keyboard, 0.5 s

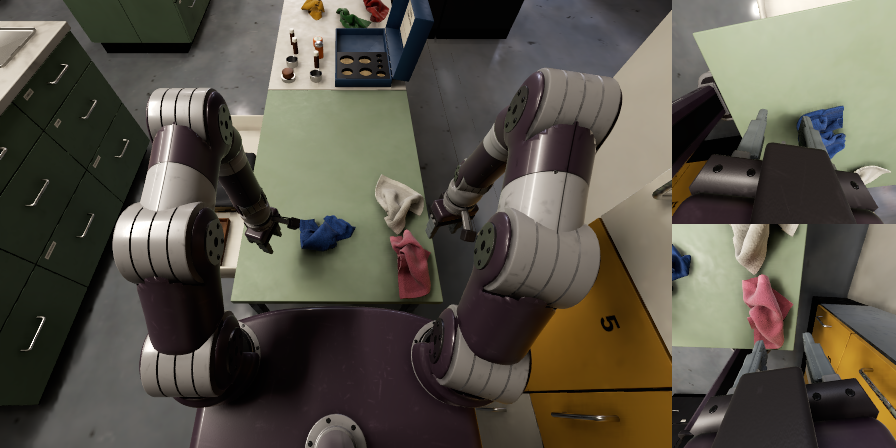R 280 706 387, 0 100 0, 97 0 23, 53. L -184 772 386, 4 100 3, 34 -5 94, 47. Base. Head 0 60. Camera 1026, 0 87 50, 100 0 0

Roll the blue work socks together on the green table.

R> a71 f27 w36 q9 x6 L> d13 f11 w25 i5 e17 l6 x13
